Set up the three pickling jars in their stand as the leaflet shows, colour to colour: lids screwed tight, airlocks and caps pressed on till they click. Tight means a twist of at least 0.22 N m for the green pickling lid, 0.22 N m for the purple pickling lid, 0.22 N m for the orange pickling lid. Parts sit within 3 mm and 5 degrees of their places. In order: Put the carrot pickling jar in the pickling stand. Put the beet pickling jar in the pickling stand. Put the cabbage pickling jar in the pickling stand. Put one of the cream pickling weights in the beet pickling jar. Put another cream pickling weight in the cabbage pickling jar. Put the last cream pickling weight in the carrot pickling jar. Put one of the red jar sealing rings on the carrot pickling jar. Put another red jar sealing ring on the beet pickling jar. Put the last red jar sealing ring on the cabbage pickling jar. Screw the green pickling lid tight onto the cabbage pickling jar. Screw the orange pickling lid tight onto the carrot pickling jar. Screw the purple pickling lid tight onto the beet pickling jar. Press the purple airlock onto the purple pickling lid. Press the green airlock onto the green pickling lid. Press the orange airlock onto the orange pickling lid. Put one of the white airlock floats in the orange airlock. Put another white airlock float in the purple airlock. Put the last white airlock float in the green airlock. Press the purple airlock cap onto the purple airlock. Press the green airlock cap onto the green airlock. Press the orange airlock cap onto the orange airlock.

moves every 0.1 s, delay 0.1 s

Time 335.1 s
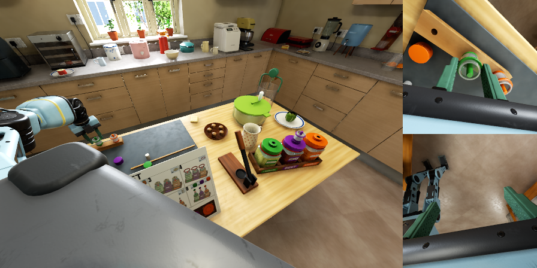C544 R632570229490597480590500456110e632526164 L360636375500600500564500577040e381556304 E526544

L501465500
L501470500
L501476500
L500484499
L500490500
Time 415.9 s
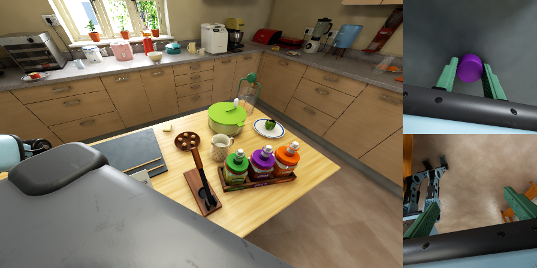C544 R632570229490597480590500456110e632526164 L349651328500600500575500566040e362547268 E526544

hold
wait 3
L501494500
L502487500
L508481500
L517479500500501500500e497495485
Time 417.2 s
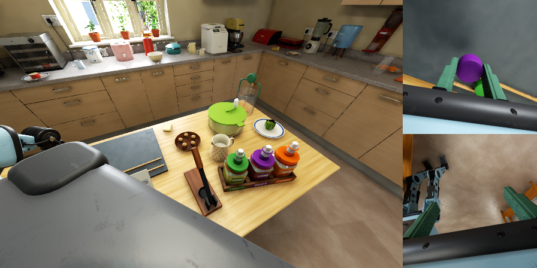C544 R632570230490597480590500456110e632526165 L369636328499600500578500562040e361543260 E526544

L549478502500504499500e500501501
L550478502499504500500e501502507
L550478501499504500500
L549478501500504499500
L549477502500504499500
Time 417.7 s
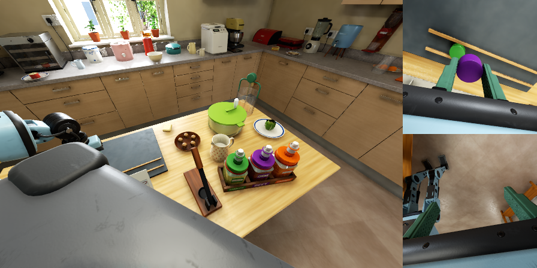C544 R632570229490597480590500456110e632526164 L396623328499600500583500556040e361542262 E526544

L549478501499504500500
L548479501499504500500
L549478502500504499500
L549478502500504499500
L549478501499504500500
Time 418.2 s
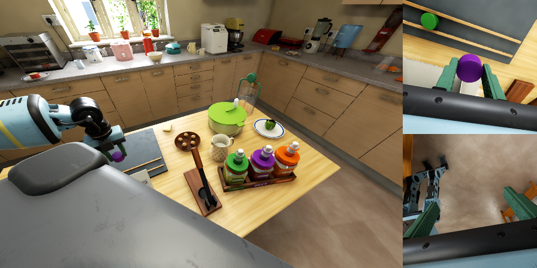C544 R632570229490597480590500456110e632526164 L422611329500600501586500550040e364544275 E526544

L549477501499504500500
L550477502500504500500
L549478502500503500500
L549478501500504500500e531499543
L549479501500504499500
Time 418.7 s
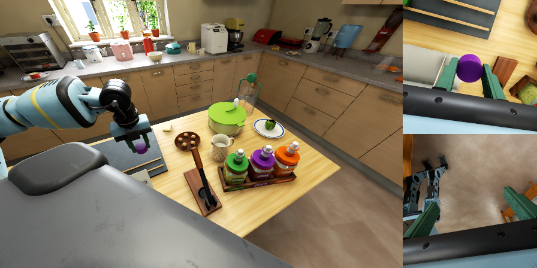C544 R632570229490597480590500456110e632526164 L449598329500600500590500544040e375547297 E526544

L549479502500504499500
L550481501499504500500
L550482502500504500500
L552484501500504500500
L553487501500504500500e550491527
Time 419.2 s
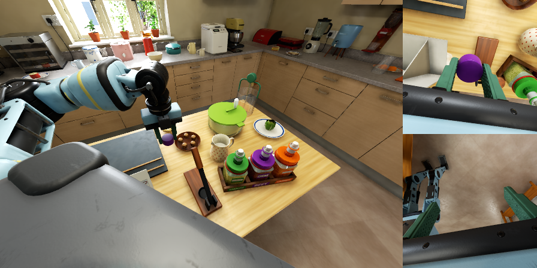C544 R632570230490597480590500456110e632526164 L476588329500600500593500537040e397545318 E526544

L553490501500504499500e550491522
L553494502500503499500e550494518
L553499502500503500500e552497516
L553501502501504500500
L553504501501504499500
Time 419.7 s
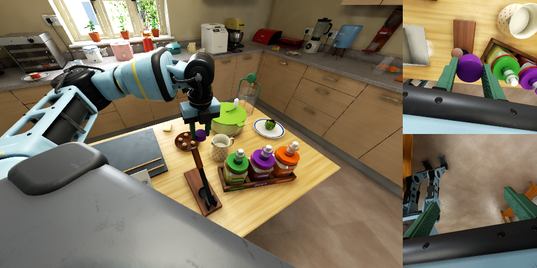C544 R632570229490597480590500456110e632526164 L505584330499600500595501531040e425541330 E526544

L554504501501504499500
L553507502500504500500
L553508502500504500500
L553509502500504499500
L553509502501504499500
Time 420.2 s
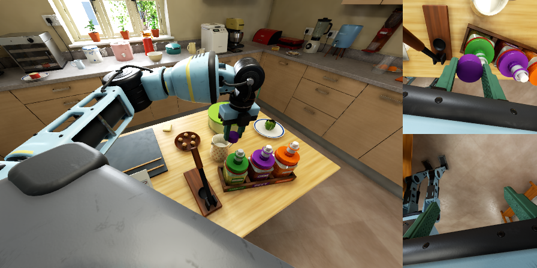C544 R632570229490597480590500456110e632526164 L534587330499600500597501524040e454542332 E526544

L553510502501504499500
L551509502501503499500
L549509502500503499500
L542509502500503499500
L532508502501503499500
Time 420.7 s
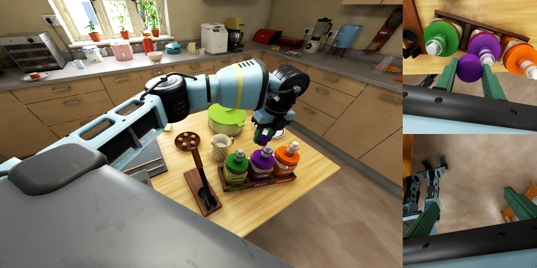C544 R632570229490597480590500456110e632526164 L562592330499600499598501517040e482543323 E526544

L520507502
L511506502
L504505501
hold
hold
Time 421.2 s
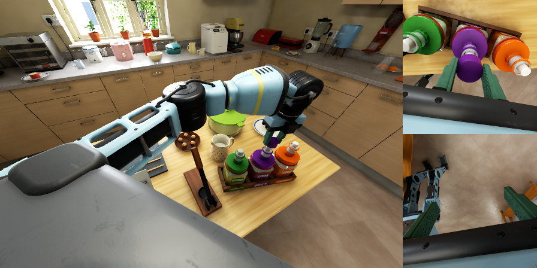C544 R632570229490597480590500456110e632526164 L570595330500600500599500515040e493544316 E526544

hold
L500505501
L500511502
L500514501
L500514500
L500512500
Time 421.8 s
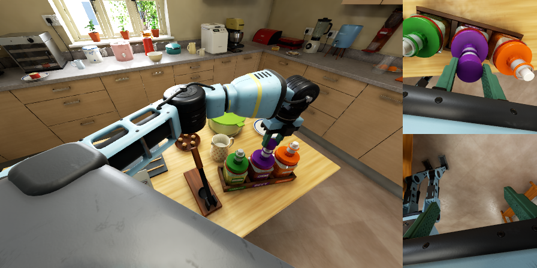C544 R632570229490597480590500456110e632526164 L570599331500600500599500515040e493546317 E526544

L500508500
L500504500
hold
hold
hold
